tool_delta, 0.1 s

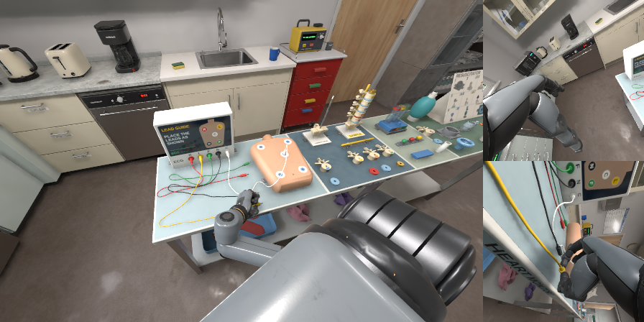R 61 636 342, 66 72 21, -11 -18 98, 0, tips 16 34 107, 25 56 110, 6 45 64, -14 42 57. L -515 63 130, 0 100 0, 58 0 -81, 96, tips 17 13 122, 29 -106 123, 6 -107 125, -18 -107 121. Base. Head -36 47. Camera 661, 0 74 68, 100 0 0

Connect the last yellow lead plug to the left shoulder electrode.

R469513472498508502499t504510495i499490493m500501498r500501498 L500501500 B500500500
